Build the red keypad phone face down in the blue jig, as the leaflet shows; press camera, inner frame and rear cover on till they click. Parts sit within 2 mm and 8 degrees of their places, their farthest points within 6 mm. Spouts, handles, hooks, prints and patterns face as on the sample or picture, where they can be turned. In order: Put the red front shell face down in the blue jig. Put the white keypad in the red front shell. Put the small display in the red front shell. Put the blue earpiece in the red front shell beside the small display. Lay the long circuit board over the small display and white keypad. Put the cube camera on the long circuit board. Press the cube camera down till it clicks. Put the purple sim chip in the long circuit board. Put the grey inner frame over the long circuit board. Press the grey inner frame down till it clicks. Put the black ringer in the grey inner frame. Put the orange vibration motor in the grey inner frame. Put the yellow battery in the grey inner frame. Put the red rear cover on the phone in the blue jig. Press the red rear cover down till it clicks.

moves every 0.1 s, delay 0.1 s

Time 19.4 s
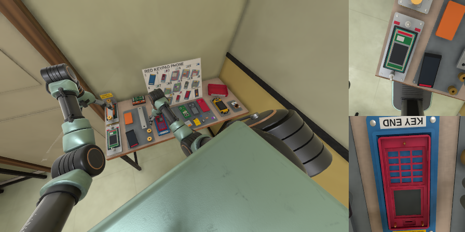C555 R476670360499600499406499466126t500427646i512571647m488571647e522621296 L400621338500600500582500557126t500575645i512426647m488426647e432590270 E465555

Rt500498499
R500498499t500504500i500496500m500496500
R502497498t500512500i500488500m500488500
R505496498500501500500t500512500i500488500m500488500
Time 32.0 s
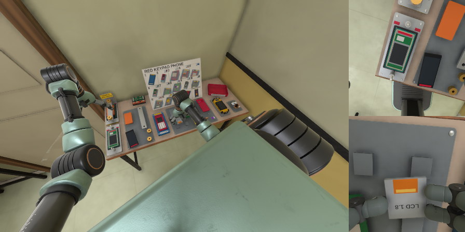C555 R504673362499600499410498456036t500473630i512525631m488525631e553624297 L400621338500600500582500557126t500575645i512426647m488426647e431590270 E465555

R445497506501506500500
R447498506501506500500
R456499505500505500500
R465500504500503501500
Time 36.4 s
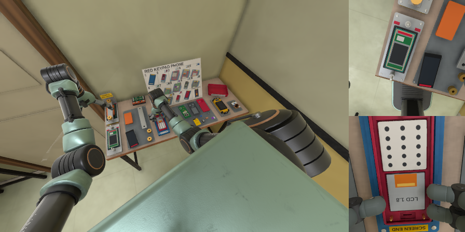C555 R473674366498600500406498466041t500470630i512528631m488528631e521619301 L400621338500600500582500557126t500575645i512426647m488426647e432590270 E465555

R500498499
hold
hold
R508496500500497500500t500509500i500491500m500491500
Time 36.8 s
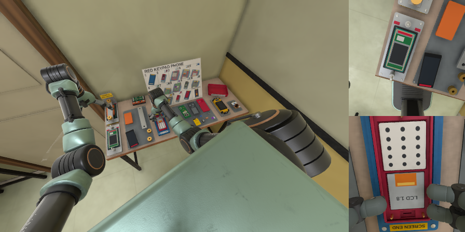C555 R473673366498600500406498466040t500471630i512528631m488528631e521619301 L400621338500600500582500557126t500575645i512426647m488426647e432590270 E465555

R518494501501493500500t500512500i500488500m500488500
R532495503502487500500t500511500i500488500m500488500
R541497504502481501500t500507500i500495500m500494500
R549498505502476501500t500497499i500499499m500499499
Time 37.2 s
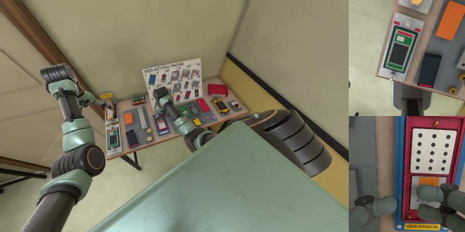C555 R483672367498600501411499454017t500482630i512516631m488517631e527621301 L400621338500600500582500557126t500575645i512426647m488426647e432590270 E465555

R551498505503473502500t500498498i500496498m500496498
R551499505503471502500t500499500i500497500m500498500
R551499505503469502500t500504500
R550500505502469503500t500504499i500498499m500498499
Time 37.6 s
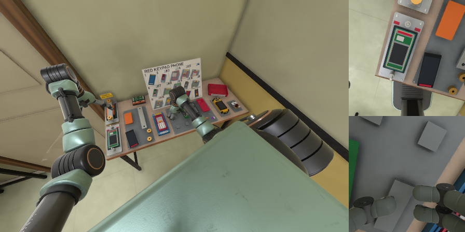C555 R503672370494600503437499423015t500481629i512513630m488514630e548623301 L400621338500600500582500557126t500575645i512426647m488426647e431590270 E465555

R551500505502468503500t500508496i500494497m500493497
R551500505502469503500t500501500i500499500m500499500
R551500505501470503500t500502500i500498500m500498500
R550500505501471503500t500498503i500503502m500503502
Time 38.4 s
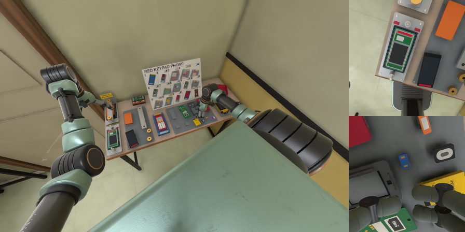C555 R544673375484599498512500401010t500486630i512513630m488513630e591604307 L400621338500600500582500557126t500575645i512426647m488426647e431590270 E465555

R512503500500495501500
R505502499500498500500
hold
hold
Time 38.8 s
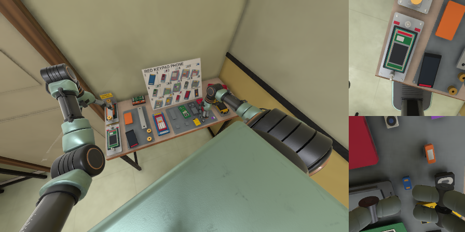C555 R549674376483599496519500402011t500486629i512513630m488514630e594601308 L400621338500600500582500557126t500575645i512426647m488426647e431590270 E465555

R500499498
R500500498
R500505498
R500510499
R499510499500499500500
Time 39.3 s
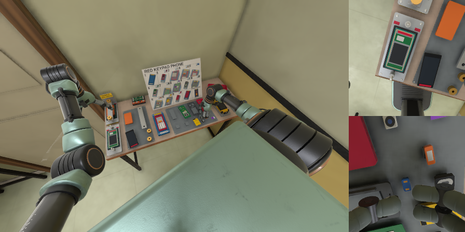C555 R549675375484599496519500402011t500486629i512513630m488514630e594602308 L400621338500600500582500557126t500575645i512426647m488426647e431590270 E465555

R499508498
R500505498
R500503498501500500500
R500500499
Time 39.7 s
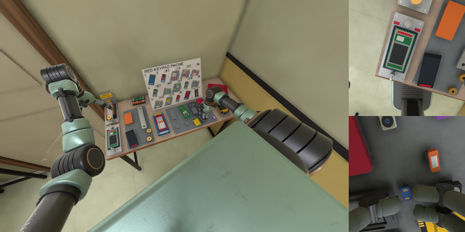C555 R549680375483599496520499402011t500486629i512513630m488514630e591604307 L400621338500600500582500557126t500575645i512426647m488426647e431590270 E465555

hold
Ri500501501
hold
Rt500503500i500499501m500498500
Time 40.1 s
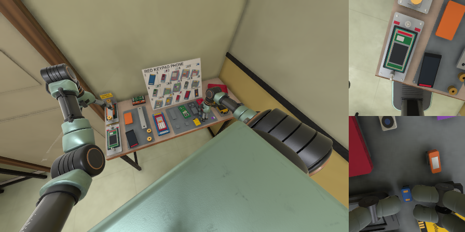C555 R549680376484599497520500402011t500486629i512513630m488514630e591604307 L400621338500600500582500557126t500575645i512426647m488426647e431590270 E465555

Rt500505500i500496500m500495500
Ri500496500
Rt500504500i500495500m500495500
Rt500499500i500501500m500495500
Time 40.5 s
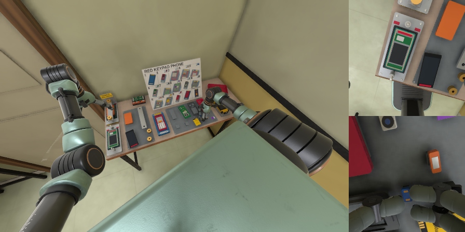C555 R549680376484599497520500402004t500489629i512510630m488510631e591604307 L400621338500600500582500557126t500575645i512426647m488426647e431590270 E465555

Ri500499500m500498500
Rt500502498i500498499m500500499
Rm500500499
hold
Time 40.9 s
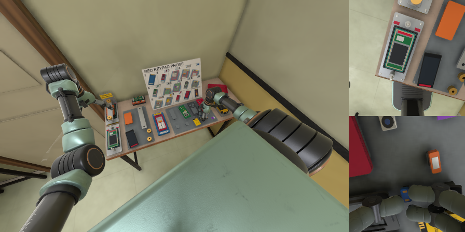C555 R549680376484599497520500402002t500489630i512510630m488507630e591604307 L400621338500600500582500557126t500575645i512426647m488426647e431590270 E465555

Ri500498499
hold
hold
R500494498
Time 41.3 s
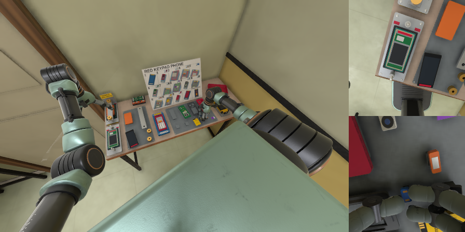C555 R549680376484599497520500402002t500489630i512510631m488507630e591604307 L400621338500600500582500557126t500575645i512426647m488426647e431590270 E465555

R498489498
R487487499
R474487499
R460488498
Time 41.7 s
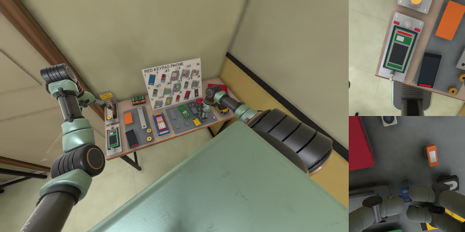C555 R547677375484599497520500402002t500489629i512510631m488507630e592604307 L400621338500600500582500557126t500575645i512426647m488426647e431590270 E465555

R453491498
R448493498
R448494497
R449495497
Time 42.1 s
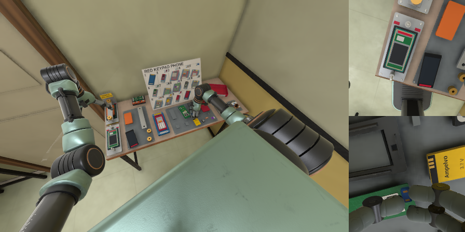C555 R528673375483599497520500402002t500489629i512510631m488507630e578612308 L400621338500600500582500557126t500575645i512426647m488426647e431590270 E465555

R448496497
R449497498
R449497498
R448498497
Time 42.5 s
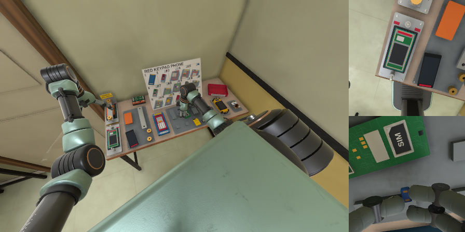C555 R507672375483599497520500402002t500489629i512510631m488507630e557619308 L400621338500600500582500557126t500575645i512426647m488426647e431590270 E465555

R449499497
R449499497
R450499498
R456500498
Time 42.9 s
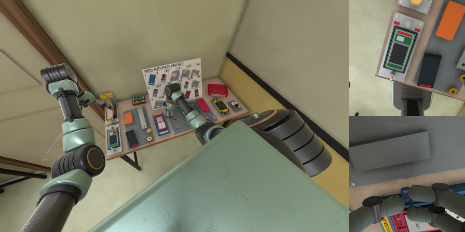C555 R485672374484599496520500402002t500489629i512510631m488507630e537619308 L400621338500600500582500557126t500575645i512426647m488426647e431590270 E465555

R466501498
R478503498
R490503499
R497502499
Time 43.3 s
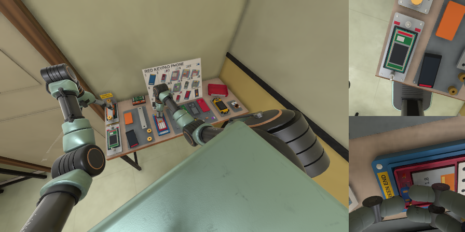C555 R470673374484599496520500402002t500489629i512510631m488507630e524616309 L400621338500600500582500557126t500575645i512426647m488426647e432590270 E465555

hold
hold
hold
R501502498500501500500
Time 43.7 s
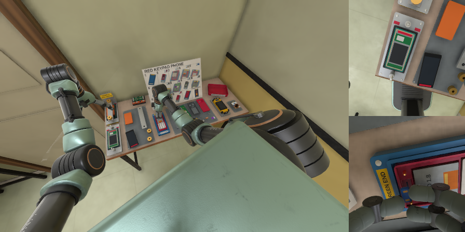C555 R469674374484599497520500402002t500489629i512510631m488507630e523616309 L400621338500600500582500557126t500575645i512426647m488426647e432590270 E465555

R501505498
R501505498
R501503499
R501502498
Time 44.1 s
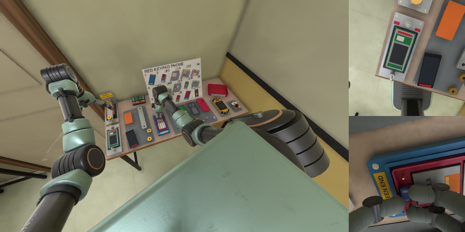C555 R469676373484599497519500402002t500489629i512510631m488507630e523616309 L400621338500600500582500557126t500575645i512426647m488426647e432590270 E465555

R500501499
R500500499
hold
hold
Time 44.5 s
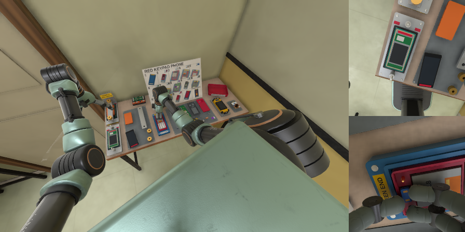C555 R469677374483599497519500402002t500489629i512510631m488507630e523616309 L400621338500600500582500557126t500575645i512426647m488426647e432590270 E465555

Rt500501500i500498499
Rt500501500i500499500
Rt500498500i500502500m500502500
hold
Rm500502500
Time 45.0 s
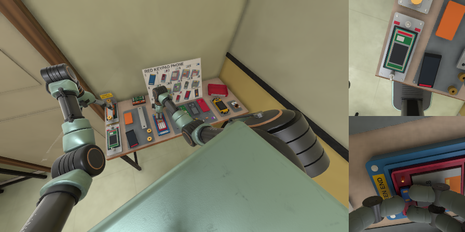C555 R470677373484599497519500402002t500489629i512510631m488507630e523616309 L400621338500600500582500557126t500575645i512426647m488426647e432590270 E465555

hold
R500497499t500499500i500502500
R500495499
R500492499i500500501m500502500
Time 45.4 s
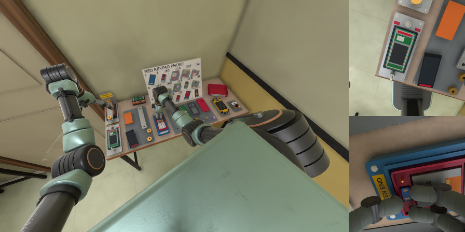C555 R470676373484599497519500402006t500487629i512512630m488509630e523616309 L400621338500600500582500557126t500575645i512426647m488426647e432590270 E465555

R500490499i500499500
R500491499
Rm500502501
hold
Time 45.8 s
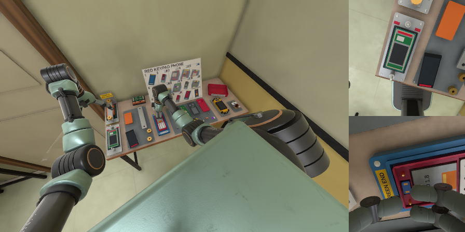C555 R469673373484599497519500402007t500487629i512512631m488510630e524616309 L400621338500600500582500557126t500575645i512426647m488426647e432590270 E465555

hold
R508496501500504500500t500492500i500509500m500509500
R518494503500510499500t500484501i500516500m500516500
R531495506500519497500t500480503i500520501m500520501
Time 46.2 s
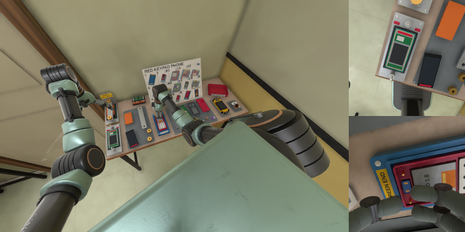C555 R471673374483599497517500401011t500485629i512513631m488513631e525616309 L400621338500600500582500557126t500575645i512426647m488426647e432590270 E465555

R540497508500528496500i500514502
R544498510499534496500i500508501m500508501
R544499510499536496500
R542500510498536496500t500500499
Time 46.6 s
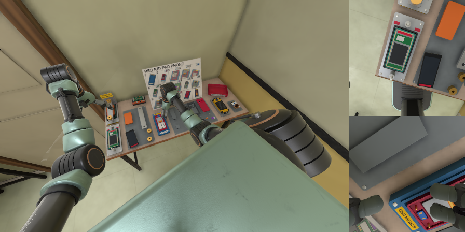C555 R486672378488599502480499402048t500466632i512532632m488532632e535619309 L400621338500600500582500557126t500575645i512426647m488426647e431590270 E465555

R542500510497537496500t500500499
R543501510497537496500
R543501510497536496500
R541502509497531497500
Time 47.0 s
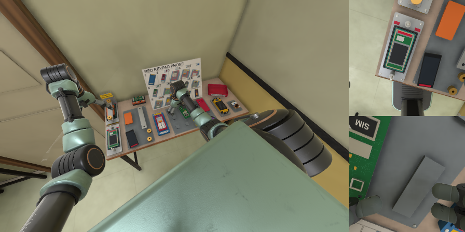C555 R504672382495600503433499426050t500466631i512533632m488533632e546618311 L400621338500600500582500557126t500575645i512426647m488426647e431590270 E465555

R534503507497523498500
R524505505498515499500
R513505502499508500500
R504502500
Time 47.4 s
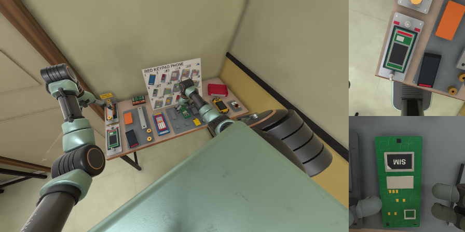C555 R518674386499600500411499454050t500466631i512533632m488533632e554615315 L400621338500600500582500557126t500575645i512426647m488426647e431590270 E465555

hold
R500498499
hold
R500500498
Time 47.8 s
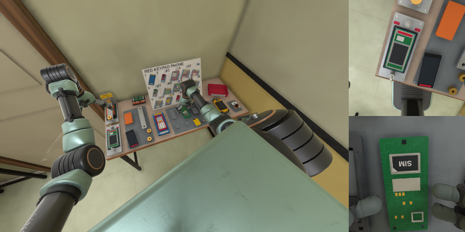C555 R520675386499600499410498456050t500466631i512533632m488533632e555615315 L400621338500600500582500557126t500575645i512426647m488426647e431590270 E465555

R499504499
R499510498
R499511499
R500509498
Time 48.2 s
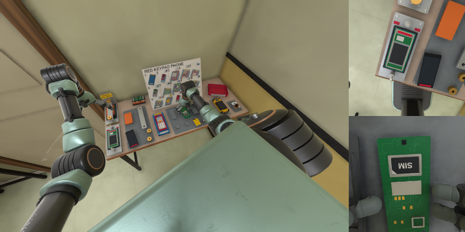C555 R519678386499600499410498456050t500466631i512533632m488533632e555615315 L400621338500600500582500557126t500575645i512426647m488426647e431590270 E465555

R500505499
R500502498
hold
hold
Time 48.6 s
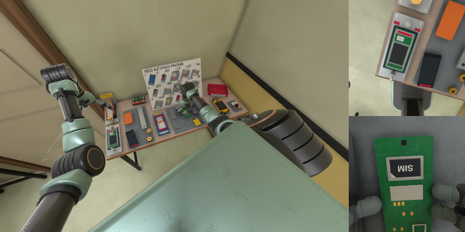C555 R519680386499600499410499456050t500465631i512533632m488533632e554616314 L400621338500600500582500557126t500575645i512426647m488426647e431590270 E465555

hold
Rt500505499i500495499m500495499
hold
Ri500496499
Rt500500501i500501500m500501500
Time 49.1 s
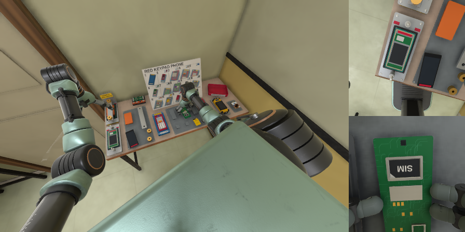C555 R519680386499600499410499456047t500467630i512531632m488531631e554616314 L400621338500600500582500557126t500575645i512426647m488426647e431590270 E465555

Rt500502500i500500499m500500499
hold
Rt500503498i500498499m500498499
Rt500503498
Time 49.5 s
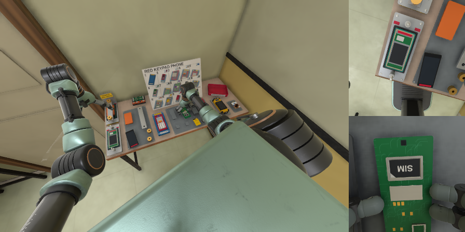C555 R519680386499600499410499456046t500468630i512531631m488531631e554616314 L400621338500600500582500557126t500575645i512426647m488426647e431590270 E465555

hold
hold
R500494499t500505499i500496499m500496499
R498489498
